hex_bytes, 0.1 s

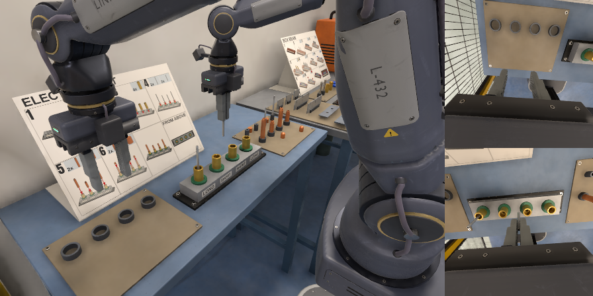R 2 277 651, 0 100 0, 63 0 77, 4. L -187 264 364, 0 100 0, 63 0 77, 42. Base. Camera 448, 0 50 86, 100 0 0

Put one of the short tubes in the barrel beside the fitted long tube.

7CC752845800800800FF18008008008008008009F1800800800
